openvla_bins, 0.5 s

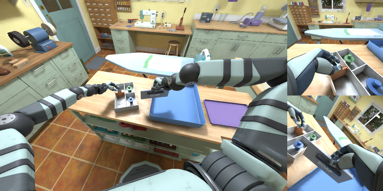R 70 -34 568, -21 56 80, -14 -83 55, 7, tips 12 34 104, 18 54 107, 3 54 106, -8 34 55. L -188 -44 698, 74 36 56, 14 74 -66, 5, tips 13 -33 104, 19 -51 105, 3 -50 103, -8 -34 56. Base. Head -14 49. Camera 1407, 0 -65 -76

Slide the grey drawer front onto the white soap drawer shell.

53 147 114 131 116 132 0 128 128 128 128 128 128 128 128 128 128 128 128 70 123 82 133 119 101 121 128 139 128 129 119 128 129 118 129 128 128 128 128 128 128 128 128
